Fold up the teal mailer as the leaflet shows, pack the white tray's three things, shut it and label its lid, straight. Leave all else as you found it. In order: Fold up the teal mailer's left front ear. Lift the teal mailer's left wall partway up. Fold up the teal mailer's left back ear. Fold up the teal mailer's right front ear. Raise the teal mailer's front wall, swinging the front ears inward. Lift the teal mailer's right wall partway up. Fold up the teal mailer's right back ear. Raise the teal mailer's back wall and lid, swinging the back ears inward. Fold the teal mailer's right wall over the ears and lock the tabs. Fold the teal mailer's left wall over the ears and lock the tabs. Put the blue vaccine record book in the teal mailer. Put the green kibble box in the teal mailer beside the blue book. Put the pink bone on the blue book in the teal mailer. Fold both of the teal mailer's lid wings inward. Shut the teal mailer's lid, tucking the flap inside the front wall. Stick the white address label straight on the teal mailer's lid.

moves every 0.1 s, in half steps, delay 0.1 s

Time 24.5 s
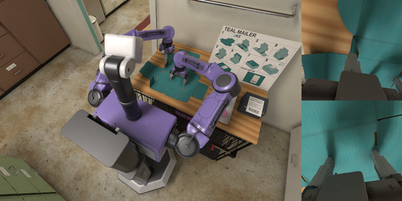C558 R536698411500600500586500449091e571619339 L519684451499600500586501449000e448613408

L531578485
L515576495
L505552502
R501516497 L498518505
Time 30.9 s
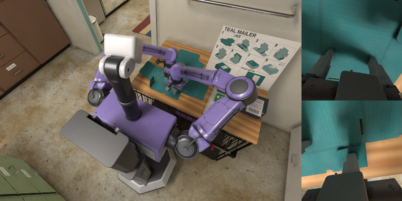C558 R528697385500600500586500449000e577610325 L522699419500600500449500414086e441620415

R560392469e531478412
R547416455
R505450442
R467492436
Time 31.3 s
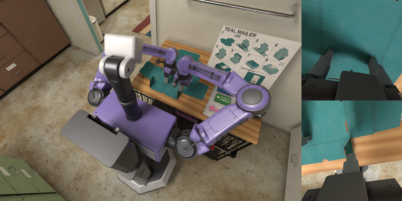C558 R537680380500600501586501449000e582606311 L522699419500600500449500414086e441620414

R452528441e497490488
R463560460e503506510
R481582485e508520530
R498578505
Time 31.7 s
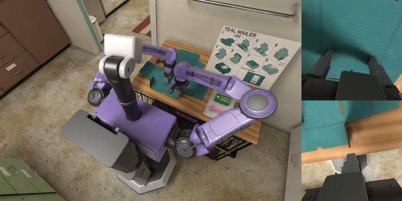C558 R530682369501600501586500449000e582604307 L522699419500600500449500414086e441620414

R508548516 L499526498500502500500
R511518519 L499526498500504500500
R510498517 L498526496501506502500
R510492515
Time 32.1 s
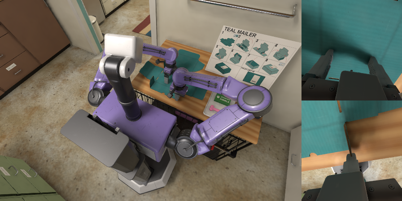C558 R530692370500600500586500449000e582607312 L522699419500600500449500414086e441620415

R510488517
R511484519
R513482523
R516482523
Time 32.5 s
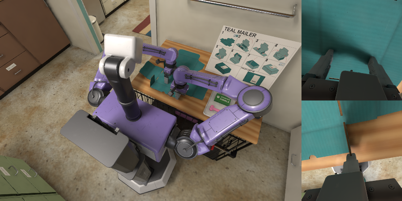C558 R531690371500600499586500449000e582607312 L522699419500600500448500414085e442620414

R517482525
R515482526
R517480530
R517482532e500504504
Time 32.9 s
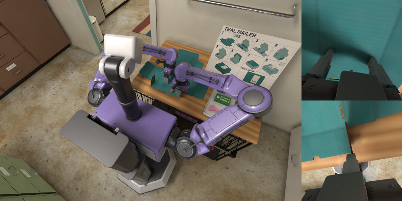C558 R533686374500600499586500449000e582606312 L522699419500600500448500415085e442620414

R522482536
R520486533
hold
hold
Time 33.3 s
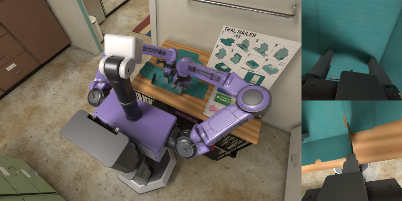C558 R535682379500600500586500449000e581606312 L522699419500600500448500415085e441620414

hold
R513500514500498500500
R522496523500494500500 L498526501500498500500
R532492543 L499526503
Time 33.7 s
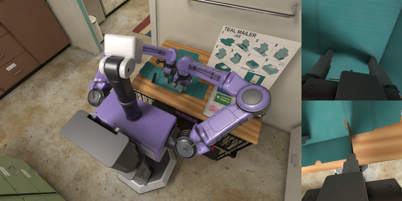C558 R536682380500600500586500449000e581606313 L522699419500600500448500415085e441620414

R534496557 L499526503500496500500
R537506567e497516535
R535518563e499522538
R525524548e500520529 L499526503501496502500
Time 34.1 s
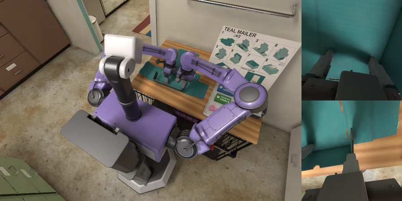C558 R541680388500600500587500451000e581608317 L522699419500600500448500415085e441620414

R514518529e497512517
R502494508e497498499
R499472494e499488485
R505446496e497480479
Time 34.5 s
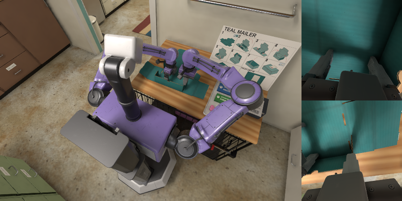C558 R544682393500600499587500451000e580610320 L522699419500600500448500415085e442620414

R521434503e497480479
R559446512e508494476
R597468509500500500500e524510471
R625490502e536524465
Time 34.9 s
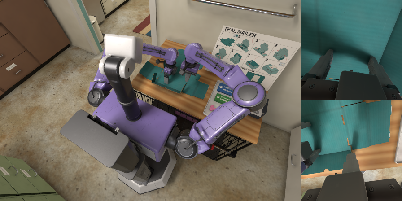C558 R547672393500600500587500451000e580607317 L522699419500600500448500415085e442620414

R630502493e539528461
R624518480e541532456
R614538470e543538451
R594568464e541546456
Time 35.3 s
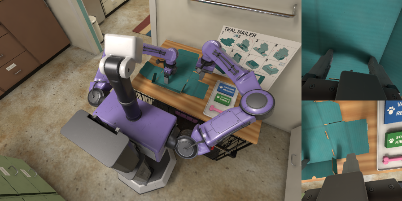C558 R569670391500600501587501451000e587612310 L522699419500600500448500415085e441620414

R571596468e536550465
R546616480e531552481
R528620489e523548493
R513586496
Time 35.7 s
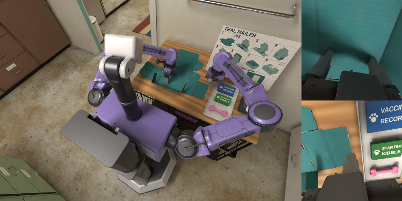C558 R583685385500600500587500451000e594621303 L522699419500600500448500415085e441620414

hold
hold
hold
R502502504
